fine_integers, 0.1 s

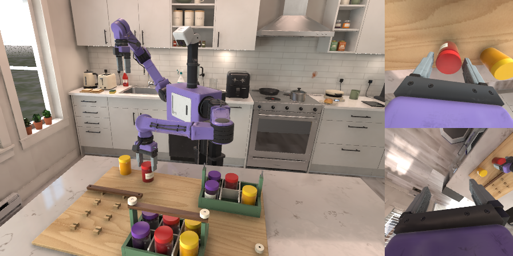R 386 -174 1402, 0 0 -100, 0 100 0, 94. L 459 203 1009, 0 0 -100, 42 -91 0, 70. Base. Camera 867 1063 1564, -57 -74 -36, -79 61 2
38606,-17441,140226,-44,31394,4,9400,45937,20297,100885,30678,6767,-42,6960,0,0,0

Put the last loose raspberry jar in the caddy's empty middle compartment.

38599,-17422,140232,-43,31393,5,9400,45946,20305,100860,30675,6765,-40,2960,6,0,4
